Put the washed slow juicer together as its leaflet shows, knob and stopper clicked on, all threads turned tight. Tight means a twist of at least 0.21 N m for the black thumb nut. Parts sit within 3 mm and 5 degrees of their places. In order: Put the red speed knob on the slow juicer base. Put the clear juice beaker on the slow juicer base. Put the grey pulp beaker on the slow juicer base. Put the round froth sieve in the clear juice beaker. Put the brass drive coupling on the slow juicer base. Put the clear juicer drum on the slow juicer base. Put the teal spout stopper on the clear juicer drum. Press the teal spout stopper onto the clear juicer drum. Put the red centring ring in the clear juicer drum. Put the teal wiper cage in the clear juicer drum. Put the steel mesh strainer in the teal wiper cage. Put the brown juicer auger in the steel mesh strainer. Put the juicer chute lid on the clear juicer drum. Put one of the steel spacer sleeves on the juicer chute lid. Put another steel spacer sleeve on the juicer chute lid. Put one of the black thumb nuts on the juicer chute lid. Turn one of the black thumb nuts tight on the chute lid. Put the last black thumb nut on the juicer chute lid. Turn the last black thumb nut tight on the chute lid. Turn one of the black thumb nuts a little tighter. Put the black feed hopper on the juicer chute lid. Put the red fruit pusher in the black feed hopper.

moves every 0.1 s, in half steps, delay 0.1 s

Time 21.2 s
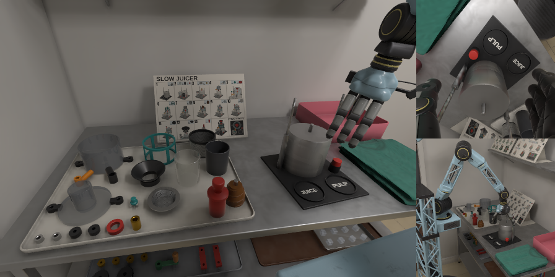C531 R610575394490599509439501421151t500411676i530586678m500585678r470586678e620421312

R404510431498498499500t500510500i500490500m500490500r500490500
R400512439497498497500t500509500i500490500m500490500r500490500
R396514448495498497500t500507500i500490500m500490500r500490500
R394516463t500506499i500490500m500489500r500489500
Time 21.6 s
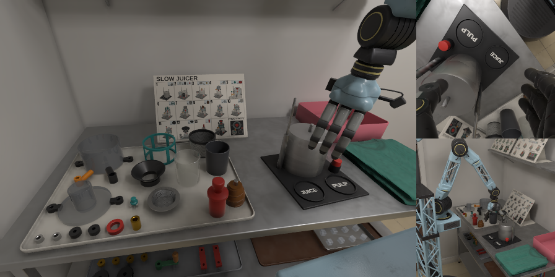C531 R591578381492599508440501420127t500423677i530573678m500573678r470573678e608416308

R397516473498498499500t500506499i500490500m500490500r500489500
R398514483498498499500t500507499i500496500m500496500r500496500
R400514490497498497500t500508500i500496500m500497500r500496500e474510534
R399514497496498499500t500503500i500499500m500499500r500499500e490516546
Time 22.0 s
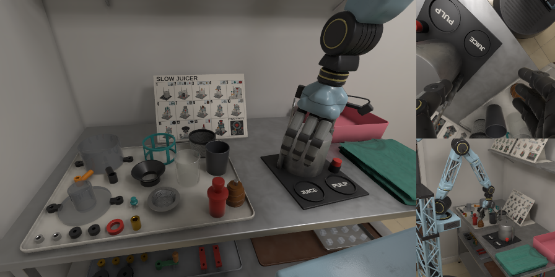C531 R570581376494600506440501420110t500430676i530564678m500563678r470563678e599416311

R395516502498498499500t500507501i500493500m500493500r500493500e495522557
R388514508498496499500t500500499i500498500m500499500r500499500e487526564
R389516512t500503500e472528562
R394514515498498499500t500505500i500498500m500499500r500499500e456526558
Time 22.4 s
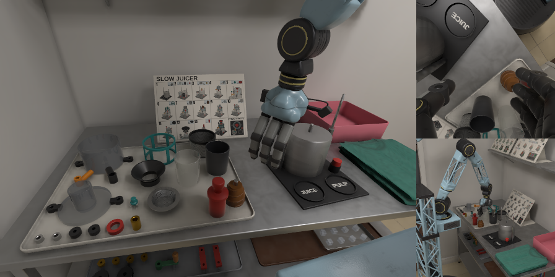C531 R548584377496600503442500419102t500434676i530559678m500560678r470560678e596420321

R393514519498498499500t500503500i500501500m500501500r500501500e448528558
R388514523497498497500e442532560
R387516527i500502500e440536560
R387516527499498498500
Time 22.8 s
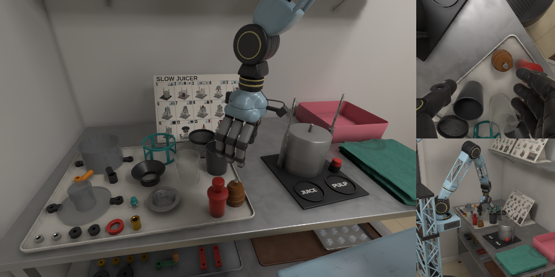C531 R526587381498600501443500418100t500437676i530560678m500561678r470560678e585426334

R387516527499498498500
R387516527499498498500
R393516526499498498500
R405514524
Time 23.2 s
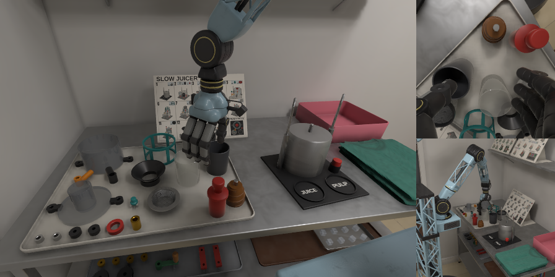C531 R503590386500600500444500417100t500437676i530561678m500561678r470561678e572434345

R424512519
R444512514
R467512507
R485510504
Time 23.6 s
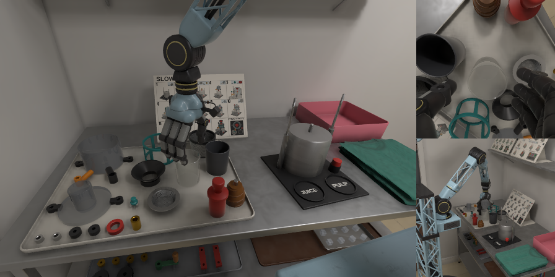C531 R489593390501600500444500417100t500437676i530561678m500561678r470561678e562441351

R496506501
hold
hold
hold
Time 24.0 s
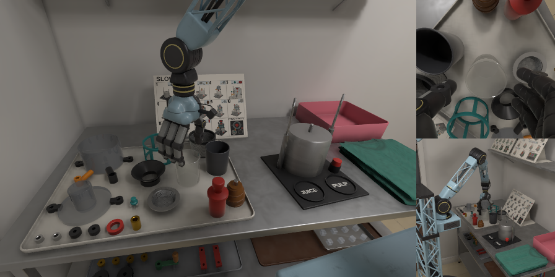C531 R488594390500600500444500417100t500437676i530561678m500561678r470561678e560443353

R501512498
R501528496t500502500i500499500m500499500r500499500
R501540498t500505500i500495500m500495500r500495500
R500542500t500509500i500492500m500492500r500492500
R500534500t500511500i500489500m500489500r500490500
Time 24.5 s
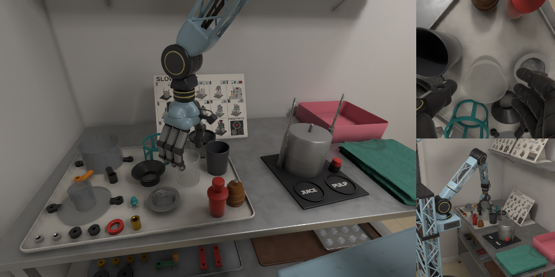C531 R488599390500600500444500417098t500439676i530559678m500560678r470560678e558445354

R500524500i500489500m500489500r500489500
Rt500506500i500495500m500495500r500495500
R502504499t500493500i500495500m500501500r500495500
Rt500501500i500499500m500499500r500499500
